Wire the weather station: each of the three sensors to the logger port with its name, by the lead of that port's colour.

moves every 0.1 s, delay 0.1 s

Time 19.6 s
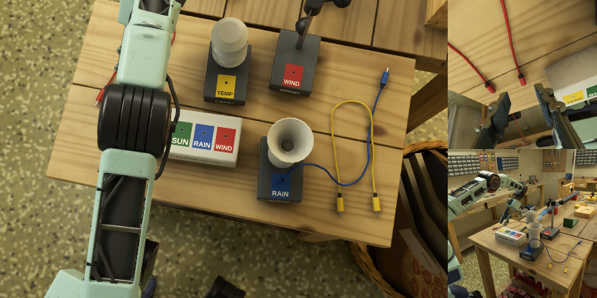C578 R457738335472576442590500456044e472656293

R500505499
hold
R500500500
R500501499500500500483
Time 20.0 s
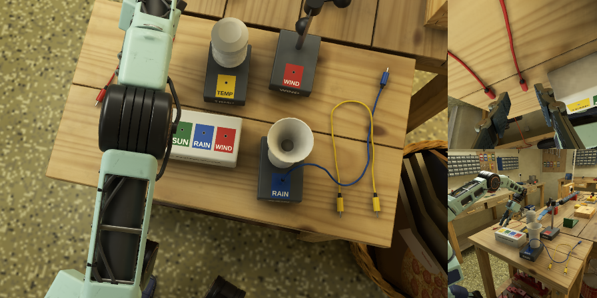C578 R457739335472577443590501456044e472656293

R499505496
R497510492
R496513489500499499500
R495514488
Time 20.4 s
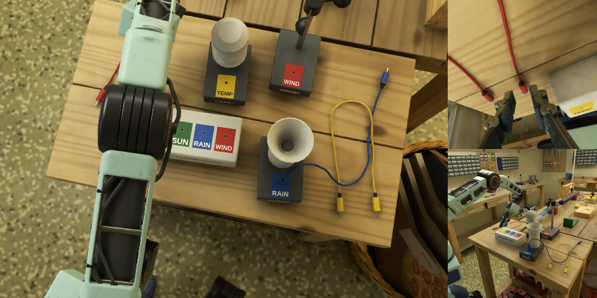C578 R455743332472577442590500457027e472654292

R496512490
R497509493
hold
hold
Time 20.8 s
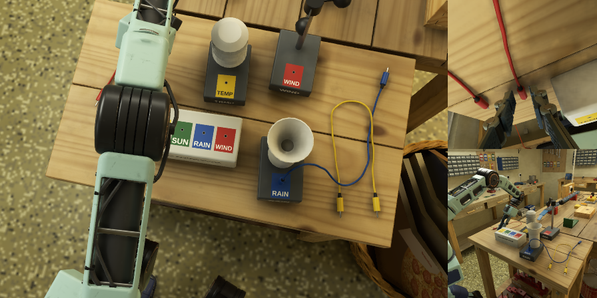C578 R454747329473577442590500457027e472652291

R500500500
R500500500500500500473
hold
hold
hold
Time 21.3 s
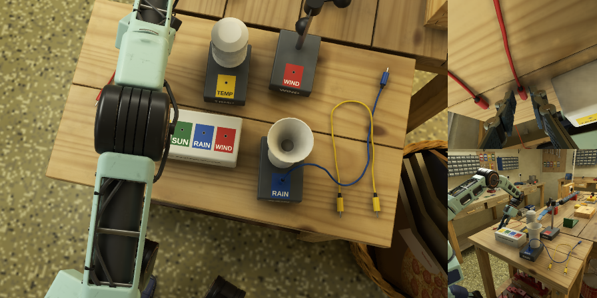C578 R454747329473577442590500457016e472652291

hold
hold
hold
hold
R501488501
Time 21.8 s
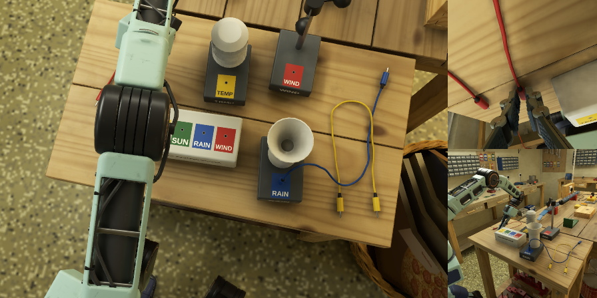C578 R454747329473577442590500457012e472652291

R503474502500500501500
R509460500503499503500
R515452496506498506500
R522451490512496511500
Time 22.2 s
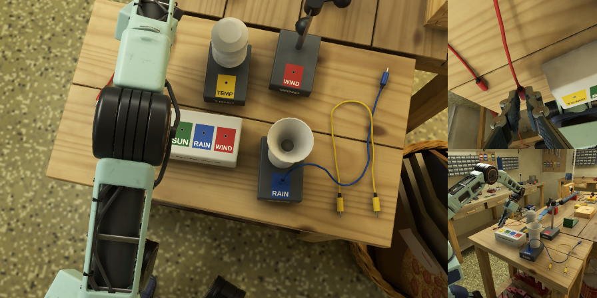C578 R458731328470578446591506459012e474642286

R528457485517493516500
R534466482520492517500
R540471483523491515500
R544479488524491513500
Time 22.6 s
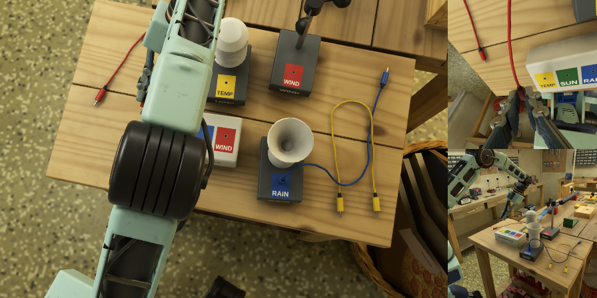C578 R472716321457583466590537476012e486623266

R547485492525491511500
R550490496526491509500
R551493499527491507500
R550497503527492504500
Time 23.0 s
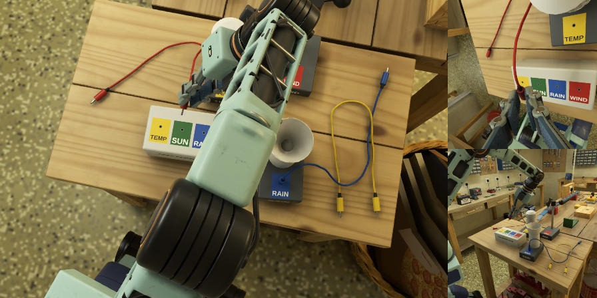C578 R493711319447585492585553506012e497617251

R552499505527492502500
R551500506527492500500
R551503509528492498500
R551505513528492496500
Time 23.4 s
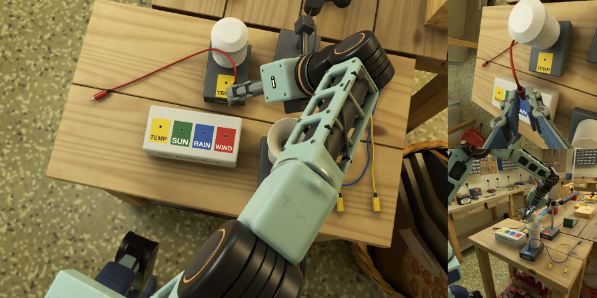C578 R514711322446582520581546536012e508619241

R550506517528492495500
R544509522528493495500
R539513527528495494500
R531521528525497494500
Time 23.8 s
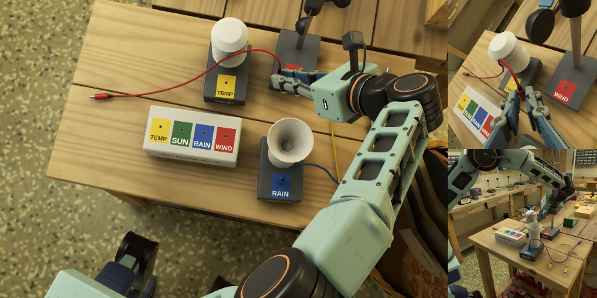C578 R534715331447572546578520559012e522629236

R523527527520498494500
R511528520512499496500
R502524512505500498500
R498514505
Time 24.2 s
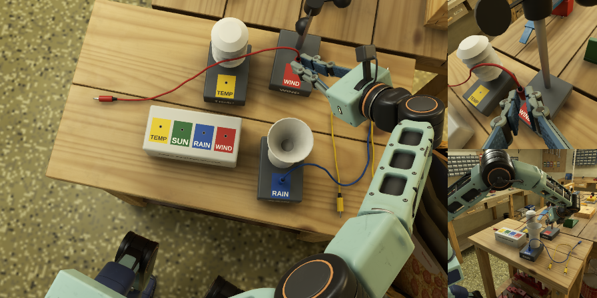C578 R540726339450564558577503564012e530640236

R498505501
hold
hold
R500501500
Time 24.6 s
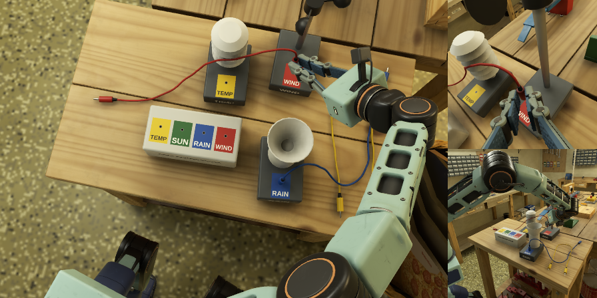C578 R540727339450564558577503563012e530641236

R503503500501500500500
R506506499
R505507499501501500500
R501507500
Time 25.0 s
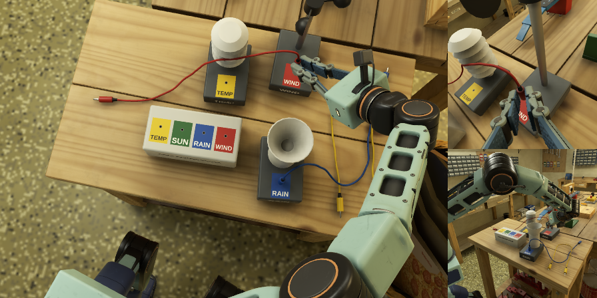C578 R542730339450564559577502563012e532643236

R499507500
R500507500
R500507500
R500507500
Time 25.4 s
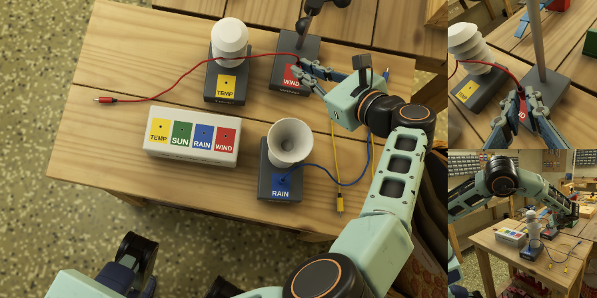C578 R541733339451564559578502563012e532644236

R500507499
R499507499
R499507499
R499507498
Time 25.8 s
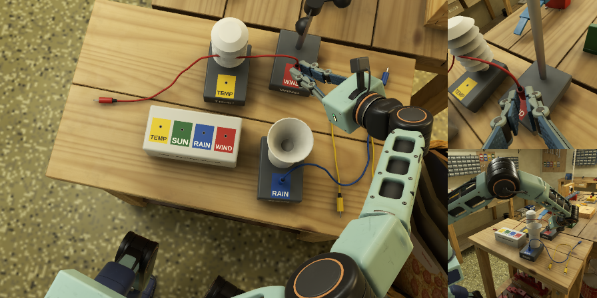C578 R541735339451563560578501563012e533646236

R499508498
R499510498
R499511498
R499512498
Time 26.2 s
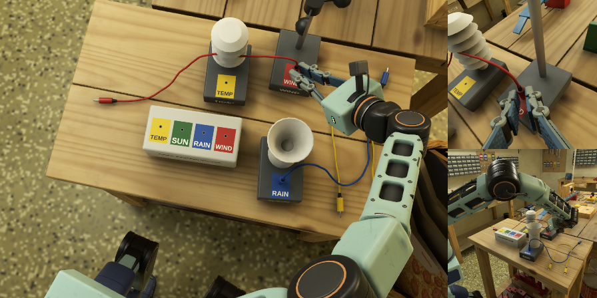C578 R541737339451562561578501563012e534647235

R499514498
R499517498
R499518498
R499517498
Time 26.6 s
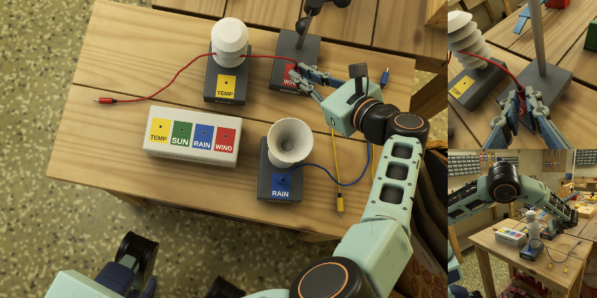C578 R541738339450561561578501563012e535648235

R499517497
R499519497
hold
hold
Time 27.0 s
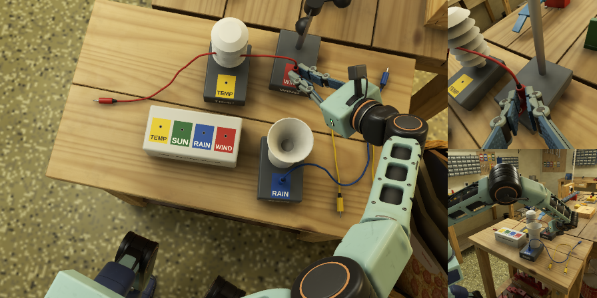C578 R541739339450561562578500563012e535649235

hold
R500509499
R501504501
R502500502497499499500
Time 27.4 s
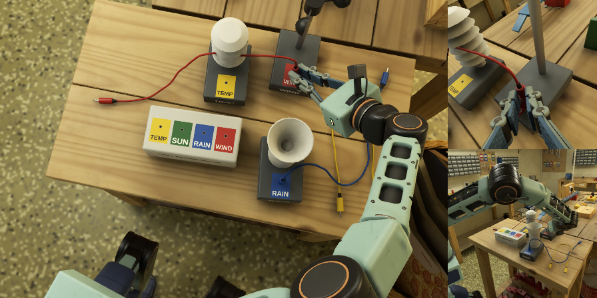C578 R541739339450562560578501563012e535649236

R503498502499500499512
R503498502500500499500
hold
hold
